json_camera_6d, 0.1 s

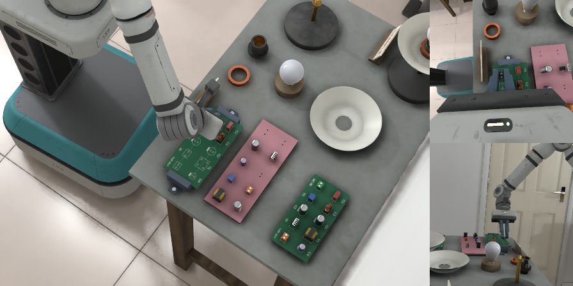R -7 -65 1664, 31 -11 95, 83 52 -21, 11. Camera 2357, 2 -41 -91
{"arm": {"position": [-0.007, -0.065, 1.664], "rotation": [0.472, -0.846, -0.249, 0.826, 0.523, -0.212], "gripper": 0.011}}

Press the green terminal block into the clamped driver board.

{"arm": {"position": [-0.002, -0.072, 1.672], "rotation": [0.469, -0.847, -0.249, 0.827, 0.521, -0.213], "gripper": 0.000}}
